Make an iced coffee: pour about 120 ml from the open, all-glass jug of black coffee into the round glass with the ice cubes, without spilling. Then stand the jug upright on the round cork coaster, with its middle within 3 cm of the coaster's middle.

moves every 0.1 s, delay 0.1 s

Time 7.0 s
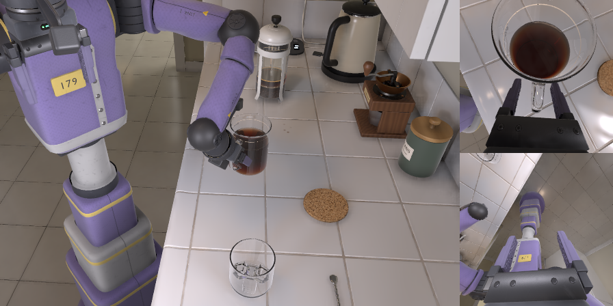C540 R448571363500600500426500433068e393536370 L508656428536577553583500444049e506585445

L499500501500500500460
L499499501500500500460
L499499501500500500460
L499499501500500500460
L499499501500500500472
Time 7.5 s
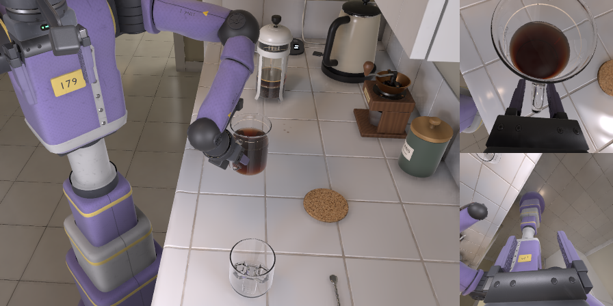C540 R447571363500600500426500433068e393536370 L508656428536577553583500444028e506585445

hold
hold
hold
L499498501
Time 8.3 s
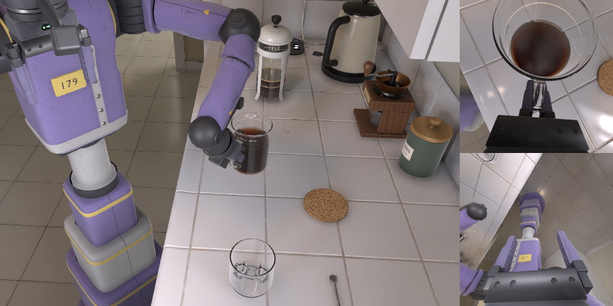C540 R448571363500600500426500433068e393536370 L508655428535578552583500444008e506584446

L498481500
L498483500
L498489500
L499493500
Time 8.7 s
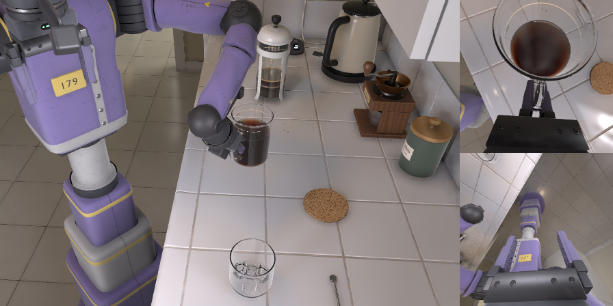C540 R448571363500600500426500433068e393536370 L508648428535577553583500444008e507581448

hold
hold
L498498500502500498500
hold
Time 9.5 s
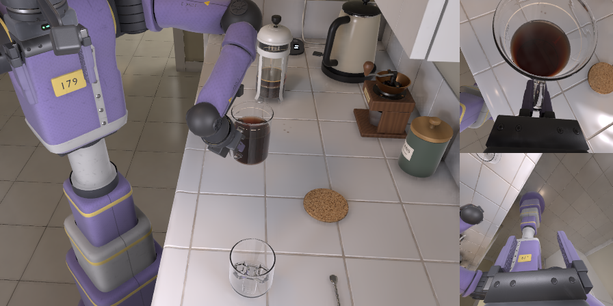C540 R448571363500600500426500433068e393536370 L508647428536577552582500443008e506580447

L490498489501508499500
L487498485501511499500
L484498482501513499500
L483499480501515499500
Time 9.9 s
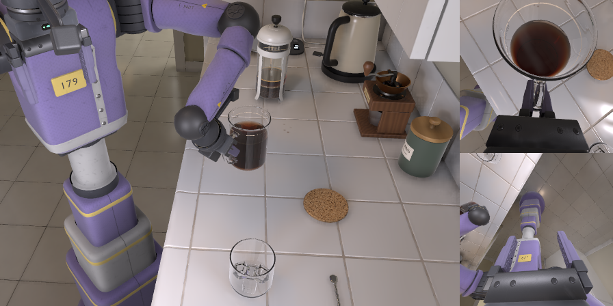C540 R448571363500600500426500433068e393536370 L504647423543577548574500433008e505581442

L482499479501516499500
L482499479501516499500
L482499479501516499500
L483498479501516499500e487497480
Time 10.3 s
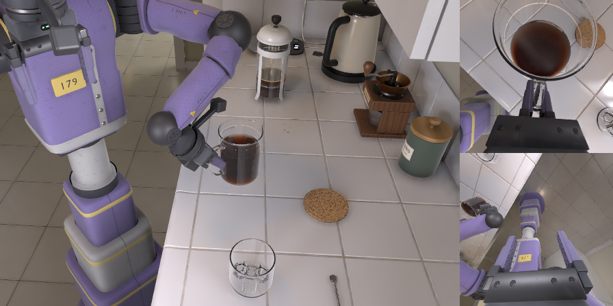C540 R448571363500600500426500433068e393536370 L497648413553577536556500417008e500582433

L484498479501517499500
L485498479501517499500
L485499480501516499500
L486499481500516499500
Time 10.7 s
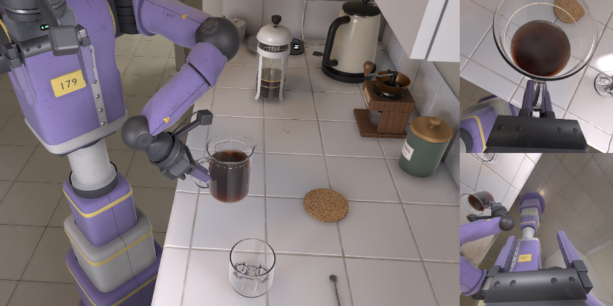C540 R447571363500600500426500433068e393536370 L490648403561577521532501405008e495581426

L487499481500517499500
L488498480500517498500
L488498480500516498500
L488498480500516499500
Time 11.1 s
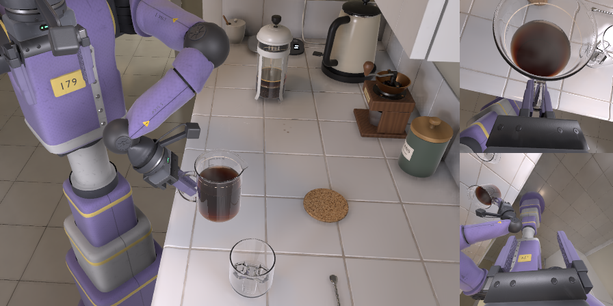C540 R447571363500600500426500433068e393536370 L484649394564577505506501400008e490581420

L489498480500516499500
L490498481500516498500
L490498481499516498500
L492498483499515499500
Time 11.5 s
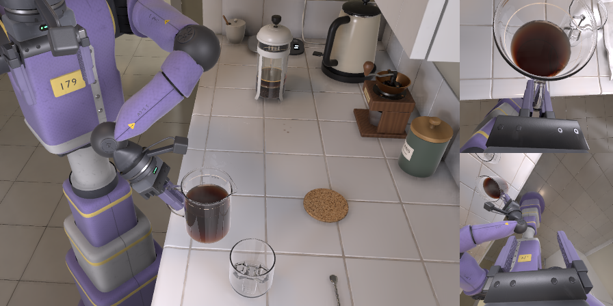C540 R447571363500600500426500433068e393536370 L479649384563577489480502402008e486581417

L494497486500512499500
L496496489500509499500
L498495492500507500500
L500493495501504503500
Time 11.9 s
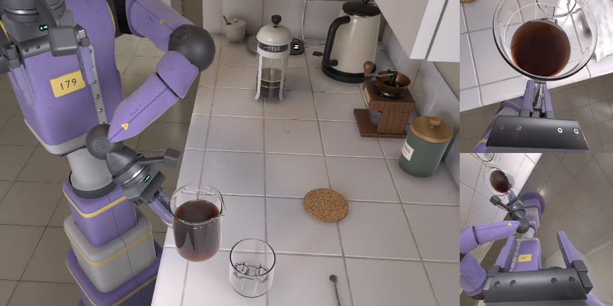C540 R447571363500600500426500433068e393536370 L476649377558578477461502408008e485580416

L501491497502502505500
L503488498503502507500e508490507
L505486498504501509500e509488510
L507484498505500510500e511491511
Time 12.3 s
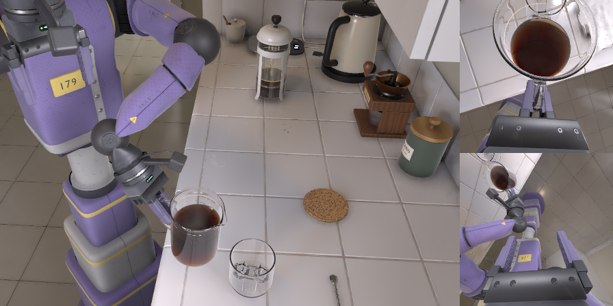C540 R447571363500600500426500433068e393536370 L477647374549584478456502410008e487577418

L507483498506499512500e511492512
L507484498506499512500e508494509
L506485498505500510500e506498507
L505488499504500508500e504499505
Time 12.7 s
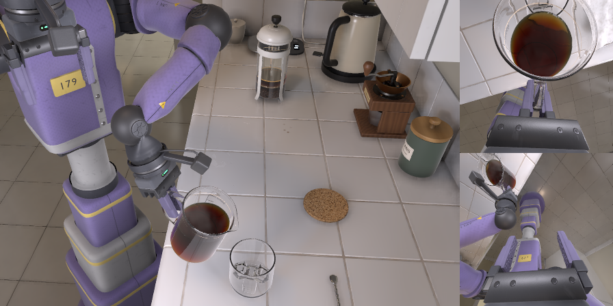C540 R447571363500600500426500433068e393536370 L480641373530595487456502410008e492574423

L504491499502500506500e503500504
L503493500501500503500e501501501
L501494501501500502500e500501500
hold
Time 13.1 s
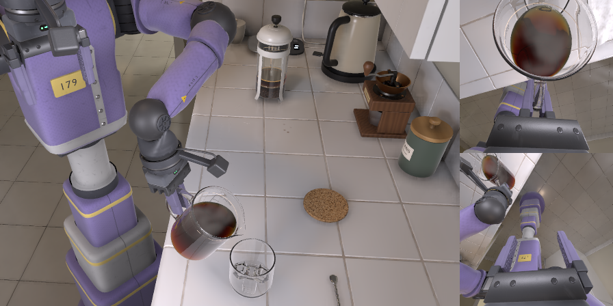C540 R447571363500600500426500433068e393536370 L482637372519598492456501410008e494574425

hold
hold
hold
hold
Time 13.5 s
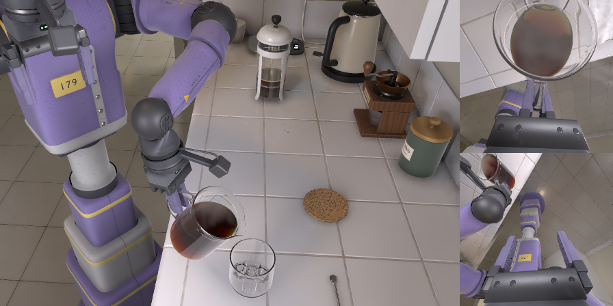C540 R447571363500600500426500433068e393537370 L482637372517598493456501410008e494574425

hold
hold
hold
hold
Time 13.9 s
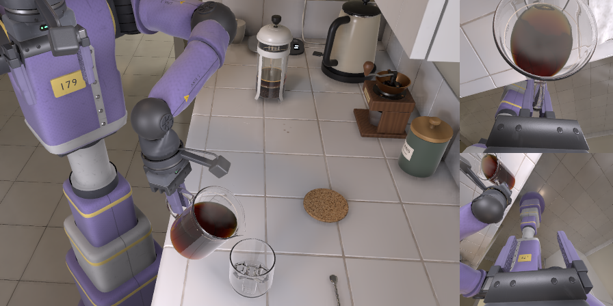C540 R447571363500600500426500433068e393537370 L482637372517598493456501410008e494574425

hold
hold
hold
hold
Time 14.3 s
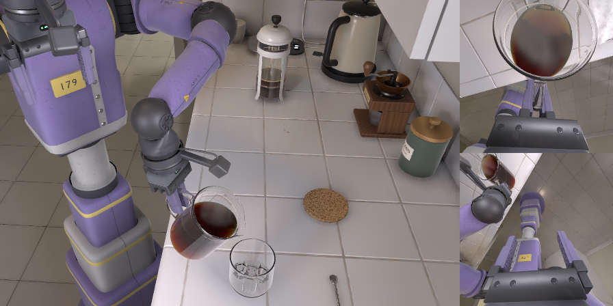C540 R447571363500600500426500433068e393537370 L482637372517598493456501410008e494574425

L503496500501500503500
L507494498503500507500
L506493498504499509500
L503493500505499510500
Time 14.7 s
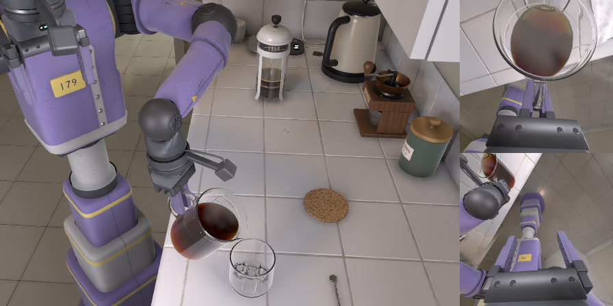C540 R447571363500600500426500433068e393537370 L483636371510599496456501410008e494575425

L501494501504500508500
L501494501503500506500
L501494501502500504500
L500495501501500502500
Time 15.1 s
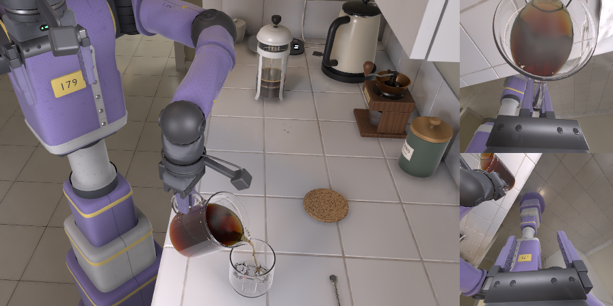C540 R447571363500600500426500433068e393536370 L484635371496600504456501410008e494577424

L500496501500500501500
L500496502500500501500
L500496502
L500497501500500500500
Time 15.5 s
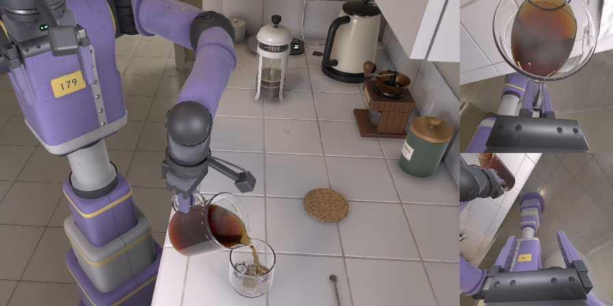C540 R447571363500600500426500433068e393536370 L485634370492600505456501410008e493578424

L500497501500500501500
L500497502
L500496502500500500500
L500496502501500501500
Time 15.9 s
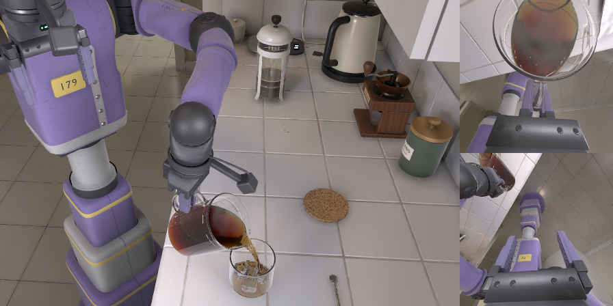C540 R447571363500600500426500433068e393536370 L485634370490599506456501410008e493578423

hold
L499497502500500500500
L500496502500500501500
hold
